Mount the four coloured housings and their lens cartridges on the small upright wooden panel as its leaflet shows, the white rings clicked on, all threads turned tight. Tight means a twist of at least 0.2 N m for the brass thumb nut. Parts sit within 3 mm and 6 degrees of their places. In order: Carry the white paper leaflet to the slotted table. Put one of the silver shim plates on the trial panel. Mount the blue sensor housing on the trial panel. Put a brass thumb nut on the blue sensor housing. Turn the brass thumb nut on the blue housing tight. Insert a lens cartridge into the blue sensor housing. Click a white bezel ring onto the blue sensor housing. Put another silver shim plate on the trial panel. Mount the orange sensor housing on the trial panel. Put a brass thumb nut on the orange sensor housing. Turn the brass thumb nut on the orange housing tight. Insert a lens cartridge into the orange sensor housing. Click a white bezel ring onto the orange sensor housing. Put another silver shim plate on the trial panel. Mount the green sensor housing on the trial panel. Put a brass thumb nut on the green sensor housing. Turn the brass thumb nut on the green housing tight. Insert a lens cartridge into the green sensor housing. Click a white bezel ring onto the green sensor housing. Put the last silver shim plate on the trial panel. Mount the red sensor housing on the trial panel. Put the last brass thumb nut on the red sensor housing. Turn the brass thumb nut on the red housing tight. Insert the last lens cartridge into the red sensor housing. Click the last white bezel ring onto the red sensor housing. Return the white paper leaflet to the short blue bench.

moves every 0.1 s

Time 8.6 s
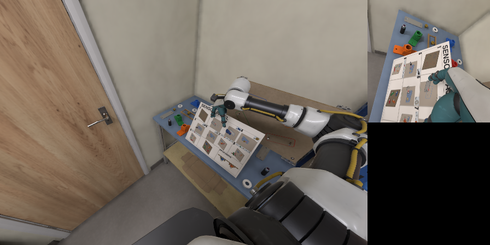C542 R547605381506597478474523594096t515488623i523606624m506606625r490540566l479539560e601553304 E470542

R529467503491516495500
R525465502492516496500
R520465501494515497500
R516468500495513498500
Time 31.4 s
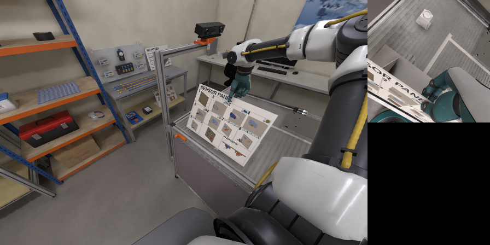C542 R557578387463586465562550560000t515538624i525550624m506550625r490543556l478542551e577503310 E470542

B495476507
B496480506
B497483505
B498488503
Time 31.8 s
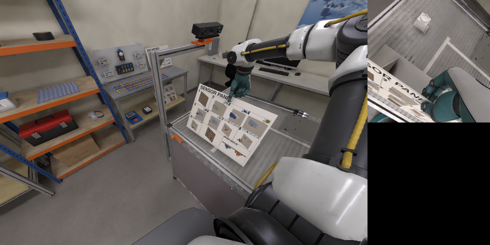C542 R557578387463586465562550560000t515538624i525550624m506550625r490543556l478542551e577503310 E470542

B499493502
hold
hold
Ri494484491m498483489
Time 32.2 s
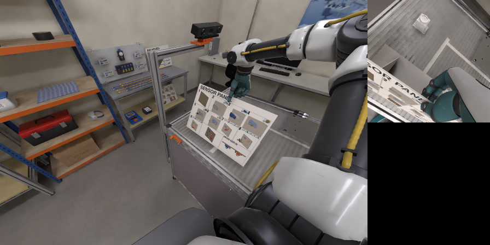C542 R557578387463586465562550560000t515538624i525550624m506550625r490543556l478542551e577503310 E470542

hold
hold
R501499499i496485492
R500504497500499500500
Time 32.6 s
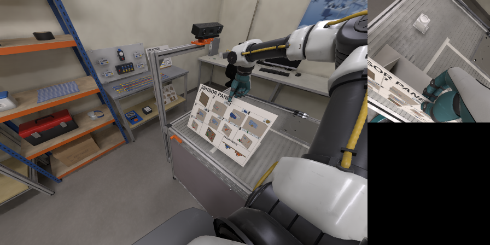C542 R558578387463586465562550560000t515538624i522551624m506550625r490543556l478542551e578503310 E470542

R499510496i497486493
R499515496i501489495
R499515497i500487494
R499510498i496484492
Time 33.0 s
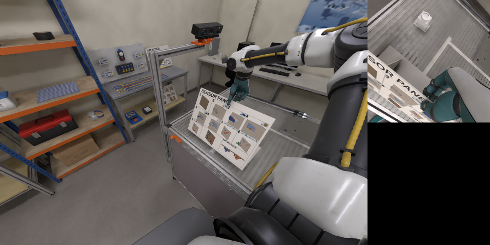C542 R557584387464586465561550561000t516539624i524551624m506550625r490543556l478542551e580506311 E470542

hold
hold
hold
hold
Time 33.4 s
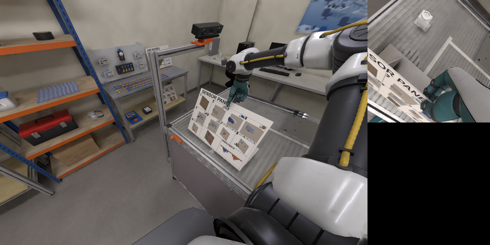C542 R557585387464586465561550561000t516539624i523551624m506550625r490543556l478542551e580506311 E470542

hold
R500499498
R499501498
R499503498t503537479i497485493
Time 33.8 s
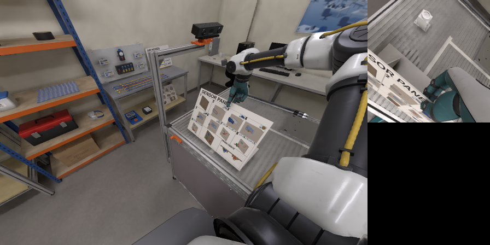C542 R557586387464586465561550561000t516539624i523551624m506550625r490543556l478542551e580507311 E470542

R499503498
R499504498t503537479i499486494
R499504498i503488495
R499504498t503536480i501486494m498482489
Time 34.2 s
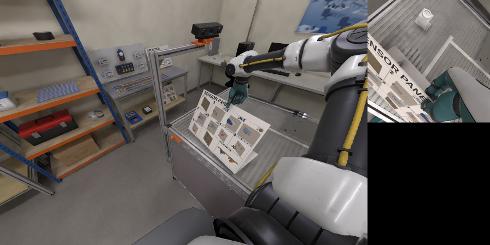C542 R557588387464586465561550561000t516539624i522552625m506550625r490543556l478542551e580507312 E470542

R499497499t501536479i497484492m498483489
hold
hold
R498498499t501537479i493484492
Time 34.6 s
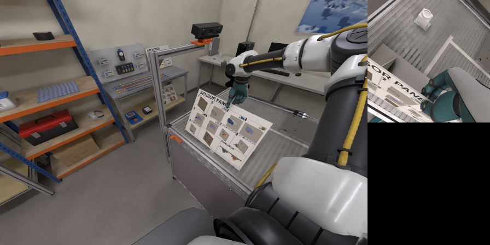C542 R557587387464586465561550561000t516538624i527550624m506550625r490543556l478542551e580507311 E470542

hold
hold
R501497498i498486494
R501499500500499501500
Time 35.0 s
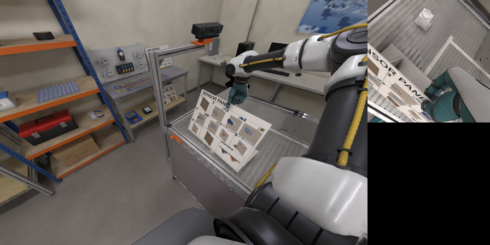C542 R557587387464586465561550561000t515539624i522552625m506550625r490543556l478542551e580507311 E470542

R502500501
R503501502t501537479i495484492
R503500502
R503500502
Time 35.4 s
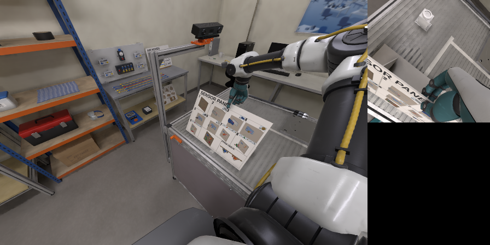C542 R559589388463586465560551561000t516538624i527550624m506550625r490543556l478542551e580508312 E470542

R503500501
R504500502
R504500502
R503500502
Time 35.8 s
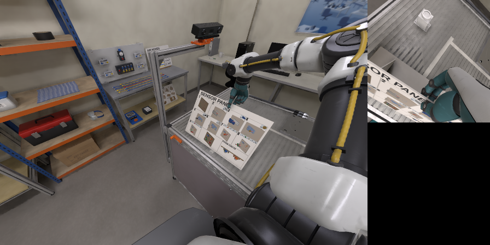C542 R560589389464586465560551561000t515538624i527550624m506550625r490543556l478542551e579508313 E470542

R503501501t502538479i492485492
R503501502
R503500502
R503500502
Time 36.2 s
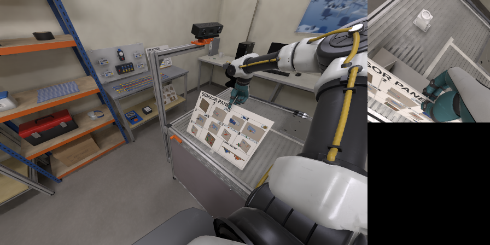C542 R561591391464586465560551561000t515539624i524551625m506550625r490543556l478542551e578509315 E470542

R503500502i495485492
R503501502
R503501501
R503501501
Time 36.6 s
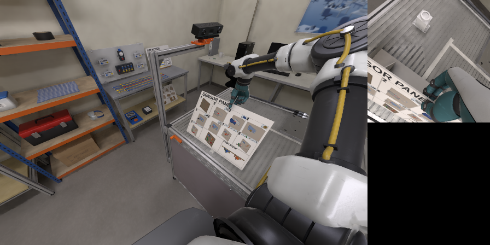C542 R563592392464586465560551562000t515539624i524551625m506550625r490543556l478542551e576509316 E470542

R503500501
hold
R500498499
hold
hold
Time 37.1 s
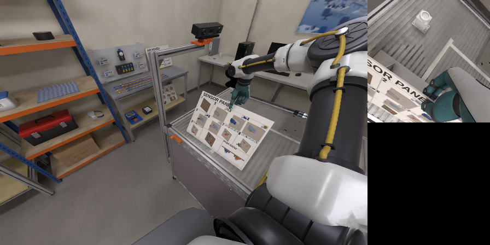C542 R564592393463586465560551561000t515539624i524551625m506550625r490543556l478542551e576510317 E470542

R500498498t501526488i497490495m499488493
R500498498501501499500t500506498i499498499m500497499
Rt500498500i500501500m501501500
Rt501497500i500503500m503503500
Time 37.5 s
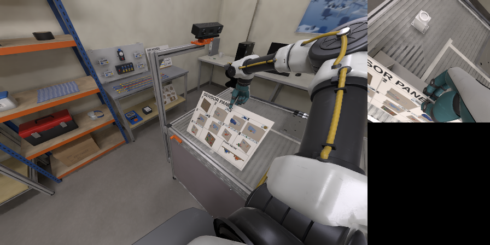C542 R564592393464587465561550561000t515537624i524552625m506552626r490543556l478542551e576510316 E470542

Rt500494500i500506500m501509500r500499501l500500501
Rt500481500i501520500m500518499r500497503l501498504
R499497498t500483500i502524499m500524498r500498506l500499503
R500496499i500516500m500515500r500500505l501498505
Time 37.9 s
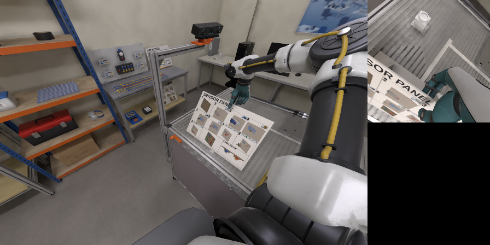C542 R564592393464587466561550561033t515522624i525570625m506570624r490541559l478540554e576510316 E470542

R502493500i499505501m500506501r500500503l500500503
R503489501t500499500r500500502l500500503
R502482501m500499500r500500502l500500502
R500475499r500500502
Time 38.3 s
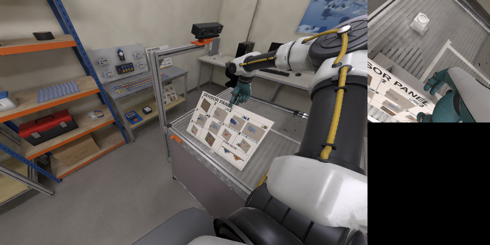C542 R565589394464587466561550561042t515518624i524576626m506576625r490541563l478540557e575509316 E470542

R497467496r500500502l501500501
R495464494r500500502l501500501
R496473495
Rr500499501
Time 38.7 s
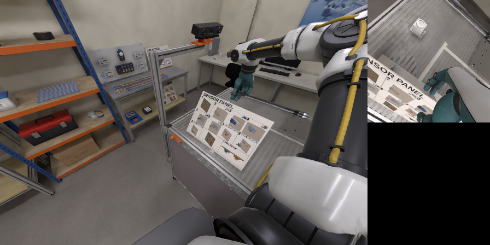C542 R564577393464587466561550562042t515518624i524575626m506575625r490541566l479540559e575504313 E470542

Rl500499501
hold
hold
hold
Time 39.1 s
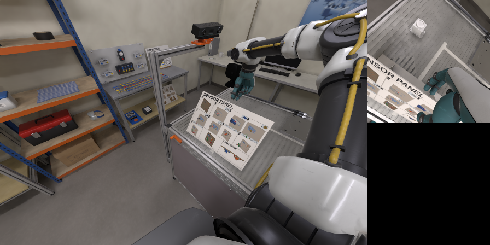C542 R564577393464587466561550561042t515518624i524575626m506575625r490540566l479539560e575504313 E470542

hold
B501502500
R499498498 B503506500
B505511500
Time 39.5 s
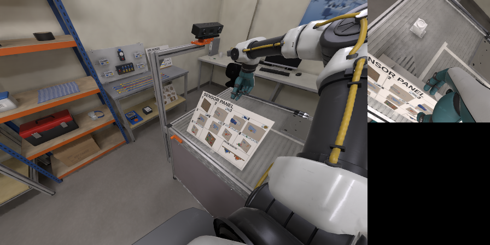C542 R563577393464587466561550561042t515518624i524575626m506575625r490540566l479539560e574504313 E470542

B508517500
B510521500
B512526500
B514530500
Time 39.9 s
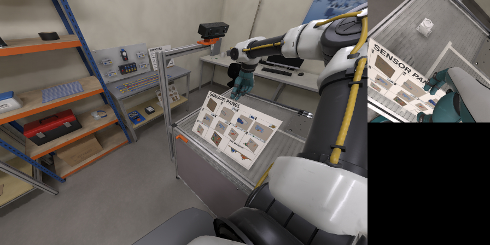C542 R563577393464587466561550561042t515518624i524575626m506575625r490540566l479539560e574504313 E470542

B516534500
B518538500
B520542500
B522546500
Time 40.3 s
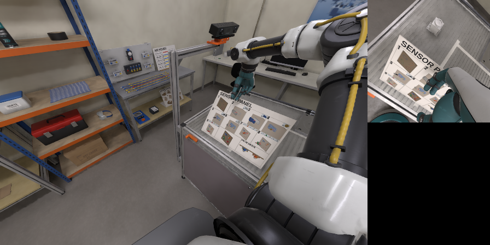C542 R563577393464587466561550561042t515518624i524575626m506575625r490540566l479539560e576504313 E470542

B524550501
B525553501
B527556500
B528558500
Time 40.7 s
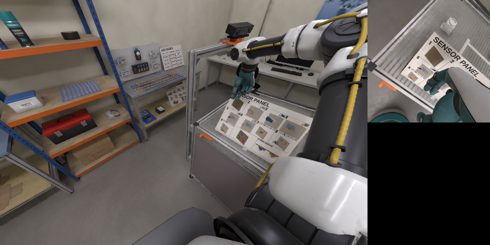C542 R564577393464587466561550561042t515518624i524575626m506575625r490540566l479539560e578504313 E470542

B529562500
B529562500
B531565500
B531566500
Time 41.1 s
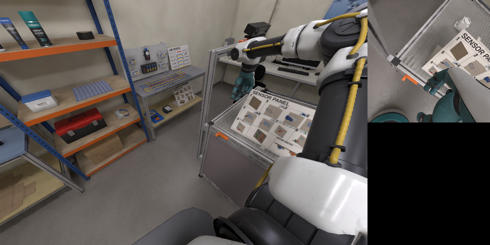C542 R564577393464587466561550561042t515518624i524575626m506575625r490540566l479539560e574504313 E470542

B532568500
B533569501
B533569501
B533570500
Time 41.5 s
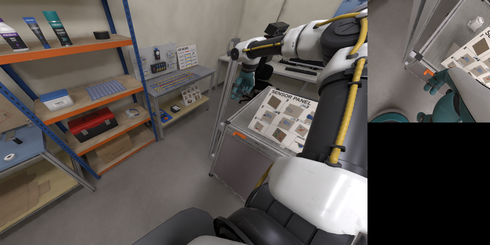C542 R564577393464587466561550561042t515518624i524575626m506575625r490540566l479539560e579504314 E470542

B533570500
B533568500
B533568500
B532567500
